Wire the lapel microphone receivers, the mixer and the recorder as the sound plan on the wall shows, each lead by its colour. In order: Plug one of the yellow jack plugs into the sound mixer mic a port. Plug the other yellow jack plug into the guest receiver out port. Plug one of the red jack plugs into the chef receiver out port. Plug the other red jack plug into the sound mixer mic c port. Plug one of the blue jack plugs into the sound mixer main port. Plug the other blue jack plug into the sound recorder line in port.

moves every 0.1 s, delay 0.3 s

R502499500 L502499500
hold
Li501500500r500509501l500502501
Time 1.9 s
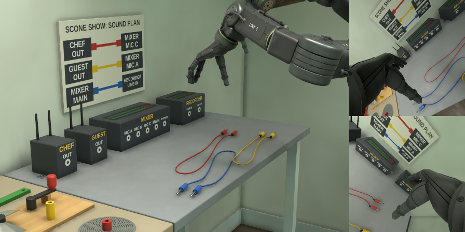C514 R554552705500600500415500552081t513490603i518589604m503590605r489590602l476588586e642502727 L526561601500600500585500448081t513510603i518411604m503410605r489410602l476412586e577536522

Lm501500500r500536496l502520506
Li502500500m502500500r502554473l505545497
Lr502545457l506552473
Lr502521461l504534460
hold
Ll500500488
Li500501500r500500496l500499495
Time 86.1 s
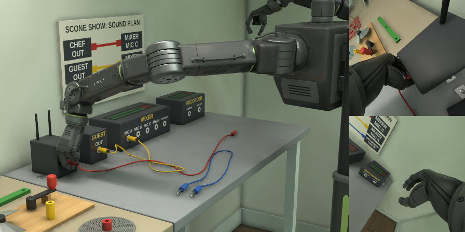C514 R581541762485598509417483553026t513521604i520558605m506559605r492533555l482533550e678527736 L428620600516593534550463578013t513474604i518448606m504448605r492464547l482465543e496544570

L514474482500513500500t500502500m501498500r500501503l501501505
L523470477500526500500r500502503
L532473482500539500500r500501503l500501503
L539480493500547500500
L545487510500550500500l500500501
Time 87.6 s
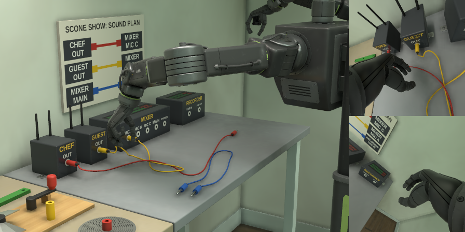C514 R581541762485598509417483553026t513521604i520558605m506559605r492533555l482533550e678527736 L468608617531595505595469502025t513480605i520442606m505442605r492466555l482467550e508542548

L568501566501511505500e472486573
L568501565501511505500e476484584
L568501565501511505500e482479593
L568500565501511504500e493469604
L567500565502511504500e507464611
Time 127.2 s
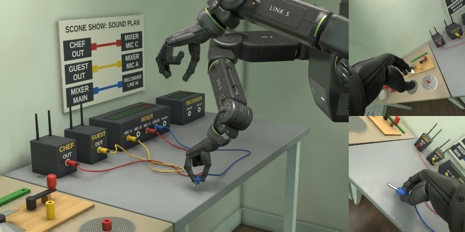C514 R517620575502600495408504540010t512527605i521548606m506550605r492534551l482533546e539540635 L502542516483598504596518479025t513480604i520442605m506442605r492466555l482468550e590526467

R510494590492518486500e524482582
R510497590493522488500t503517494m499493498r500501499l500501499e530497585
R511499590493524489500e537504583
R511500591493525490500e545508581
R511501591493526492500e553509577
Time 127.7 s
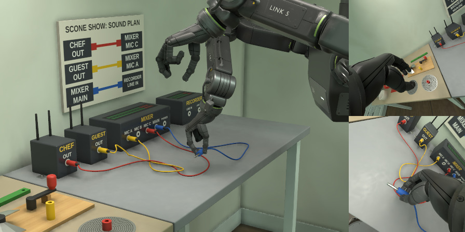C514 R520612606520596482418527551010t512527605i521549606m505550605r492534549l482534544e544526666 L502542517483598504596518479025t513480604i520442605m506442605r492466555l482468550e590526467

R511501591492526492500i498489496r499501499l500501499e559510570
R512501590492527493500e566518566
R512501590491526494500e571524559
R513502590491526495500
R513502591491526495500
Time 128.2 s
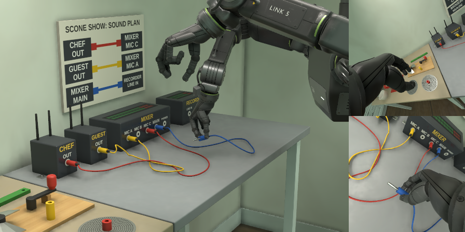C514 R524612640523591464443542570010t513527605i521549606m505550606r492535548l482535543e562528698 L502542517483598504596518479025t513480604i520442605m506442605r492466555l482468550e590526467

R513502591491527496500
R513501590491527496500
R513501590490527497500
R513501590491527498500
R513502588492530499500
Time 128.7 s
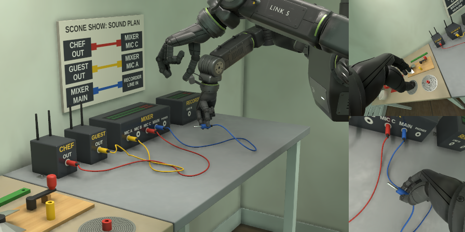C514 R528612674513583446473555579010t513527605i522549606m505550606r491535547l482535542e591537717 L503542517483598504596518479025t513480604i520442605m506442605r492466555l482468550e590526467

R514503586495533500500
R514507583496535500500
R514510578498536501500
R512513568499534501500
R510515556500530500500
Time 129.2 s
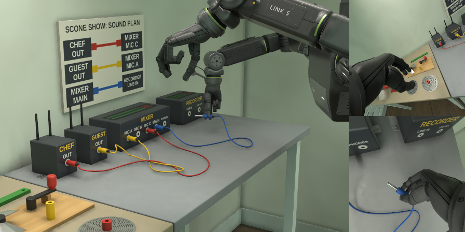C514 R532612708491576435504565576010t513527605i522549606m505550606r491535547l482535542e609544721 L503542517483598504596518479025t513480604i520442605m506442605r492466555l482468550e590526467

R508513541501523500500
R506510528501516500500
R504505516501510500500
hold
hold
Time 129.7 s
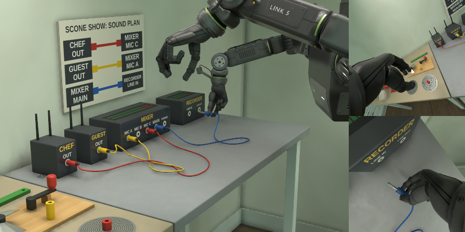C514 R536617733465574442534568565010t513527605i522549606m505550606r491535547l482535542e613545722 L503542517483598504596518479025t513480604i520442605m506442605r492466555l482468550e590526467

hold
Rt504517494i496489496m500493496r500501500
hold
hold
hold
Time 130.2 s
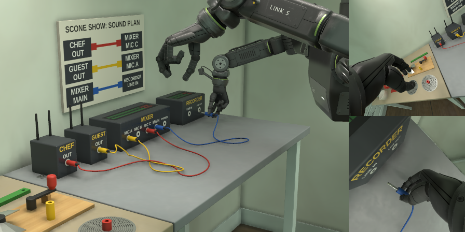C514 R537618737460574446540567563010t513527605i522549606m505550606r491535547l482535542e613545722 L503542517483598504596518479025t513480604i520442605m506442605r492466555l482468550e590526467

R501499498
hold
R500499498
hold
Rt501517494m500495498
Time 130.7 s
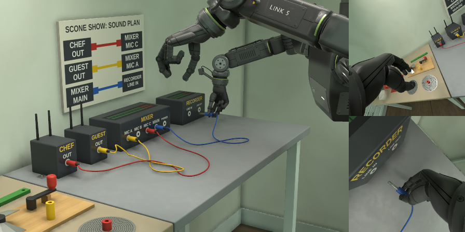C514 R537618737460574446540567563010t514527605i519549606m505549605r491536547l482535542e613545722 L503542517483598504596518479025t513480604i520442605m506442605r492466555l482468550e590526467

R501499499
hold
hold
R498501501
R494502503
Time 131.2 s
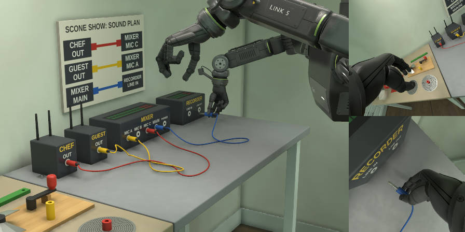C514 R536618737460574446540567563010t514527605i519549606m505550605r491536547l482535542e613545722 L502542517483598504596518479025t513480604i520442605m506442605r492466555l482468550e590526467

R488504507500500501500
R483505511501500501500
R481504512
R482502511
R486500508
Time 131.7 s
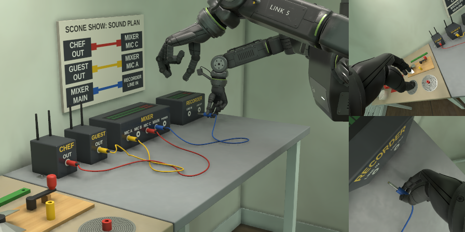C514 R535619738460574446540567563010t513527605i519549606m505550605r491536547l482535542e611545721 L503542517483598504596518479025t513480604i520442605m506442605r492466555l482468550e590526467

R490500506
R494499504
R496499503
R496499502
R497499502
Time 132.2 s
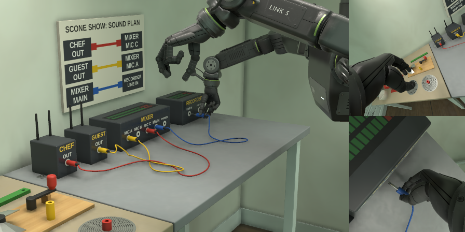C514 R528620742459574447539567563010t513527605i519549606m505550605r491536547l482535542e601544720 L502542517483598504596518479025t513480604i520442605m506442605r492466555l482468550e590526467

Rt501517494i499489496
hold
hold
hold
R499499499t502527488i496484493m499490495l500499501
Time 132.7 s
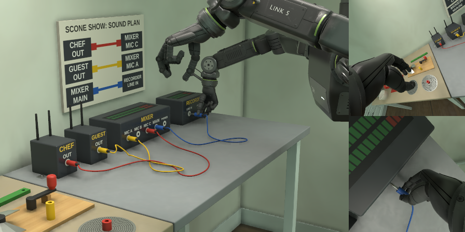C514 R526620743459574447539567563010t513527605i520549606m505550605r491536547l482535542e599544720 L502542517483598504596518479025t513480604i520442605m506442605r492466555l482468550e590526467

R497498500t504538478i495478489m499484491
R494498501t505540476i495476488m499482490l500500501
R492498503500500499500
R491498504
R490498504i495475487l501500500
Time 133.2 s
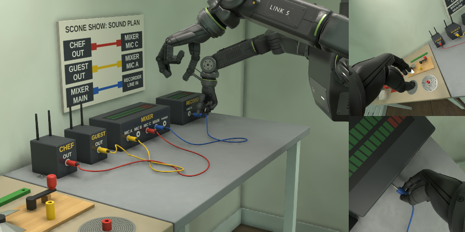C514 R526620744459574447539567563009t513528604i519549606m504550605r491536547l481535543e598544720 L503542517483598504596518479025t513480604i520442605m506442605r492466555l482468550e590526467

R489498505
R488499506500500501500
R488498506
R488498506
R488498505
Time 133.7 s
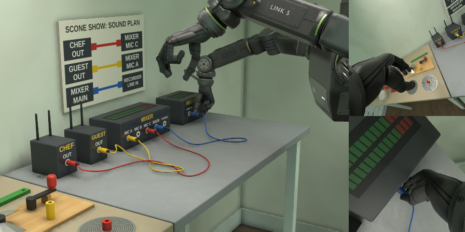C514 R523620746460575446541567563008t512529604i520549606m505550605r491536547l482535543e593544718 L503542517483598504596518479025t513480604i520442605m506442605r492466555l482468550e590526467

R490498504
hold
hold
R498498500
R500499499
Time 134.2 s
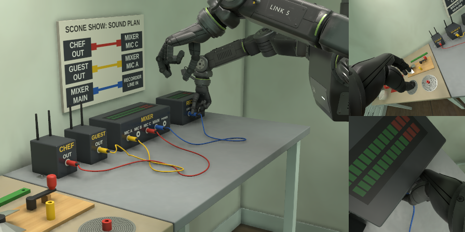C514 R520620747460574446541567562008t510529604i520549606m505550605r491536547l482535543e588546716 L503542517483598504596518479025t513480604i520442605m506442605r492466555l482468550e590526467

R502499498
R504499497
R504499497
hold
hold
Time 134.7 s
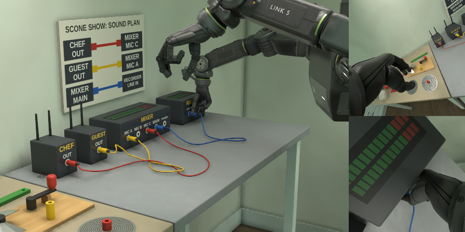C514 R520620747460574447540567563008t511529604i520549606m505550605r491536547l482535543e589546717 L503542517483598504596518479025t513480604i520442605m506442605r492466555l482468550e590526467

hold
R502499498
hold
Rt505531484i496480491m499486492
Rt501511497i499493498m500495498
R502499499t500499500i501500500m501500500
R502499499t500499500i501501500m501501500
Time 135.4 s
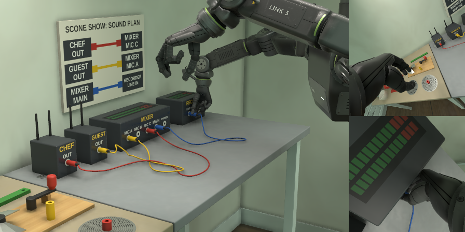C514 R521620747459574447540567563008t513529604i520549606m505550605r491536547l482535543e590545717 L502542517483598504596518479025t513480604i520442605m506442605r492466555l482468550e590526467

Rt500499500i500502500m500502500
Rt500499499i500502499m500502499
R502498500t500495499i500506499m500506499r500499501l500499501
R507493502t500493499i500507499m500508500r500500503l500499503
R513487504501497499500t500495500m500505500r500499504
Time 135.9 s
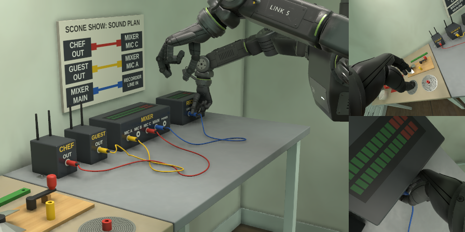C514 R521620747459574447540567563014t513526605i520552607m505552605r491536547l482535543e590545717 L503542517483598504596518479025t513480604i520442605m506442605r492466555l482468550e590526467

R516483504504486498500i499502500l501498503
R516481503508472497500m500499500r500497504l501499504
R513482500512461496500r500498503
R511483499515455496500t500501501r500499503
R510484496517452498500t500501500l500500501
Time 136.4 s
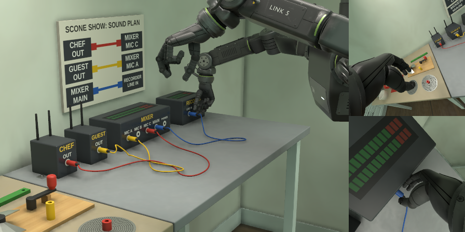C514 R524617748464576445536565567026t513520604i520559606m505559605r491535551l482533547e594544718 L503542517483598504596518479025t513480604i520442605m506442605r492466555l482468550e590526467

R511484495518451500500l500500501
R512482493519452503500r500500501
R514481492520453505500
R519477489520455508500
R523473486520459511500e561517501
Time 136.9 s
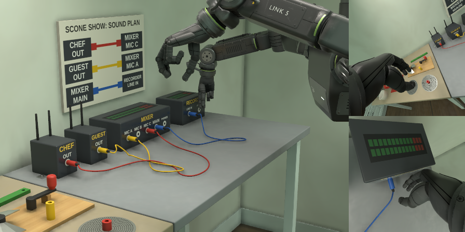C514 R530611747500588452489547587025t513521604i519558606m505558605r492534555l482533550e600543720 L502542517483598504596518479025t513480604i520442605m506442605r492466555l482468550e590526467

R528469484518466512500e565524497
R529468484515474512500e561526493
R525474486510482510500e547521492
R519481490506488507500
R511489494
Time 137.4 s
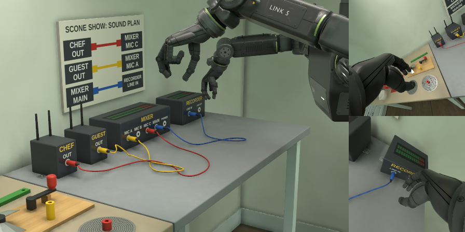C514 R538602744509598482438520576025t513521604i519558606m505558605r492534555l482533550e621547721 L503542517483598504596518479025t513480604i520442605m506442605r492466555l482468550e590526467

R506494497501497502500
hold
hold
hold
hold
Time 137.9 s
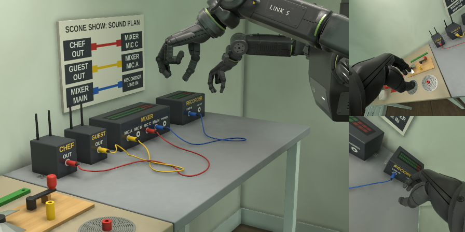C514 R543596741503600490426509567025t513521604i519558606m505558605r492534555l482533550e634553719 L502542517483598504596518479025t513480604i520442605m506442605r492466555l482468550e590526467

hold
hold
hold
hold
hold
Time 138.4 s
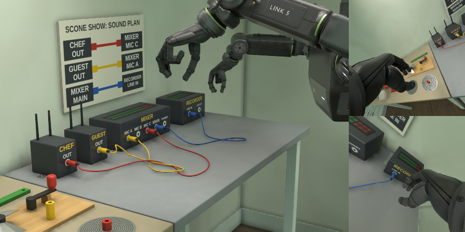C514 R543596741503599490426508567025t513521604i519558606m505558605r492534555l482533550e635553719 L503542517483598504596518479025t513480604i520442605m506442605r492466555l482468550e590526467

hold
hold
hold
hold
hold
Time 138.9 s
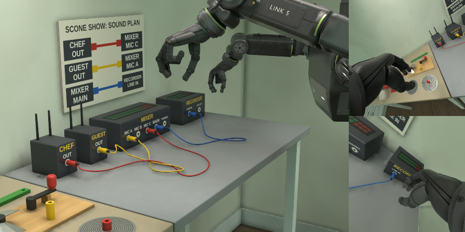C514 R543596741503599490426509567025t513521604i519558606m505558605r492534555l482533550e635553719 L503542517483598504596518479025t513480604i520442605m506442605r492466555l482468550e590526467

done
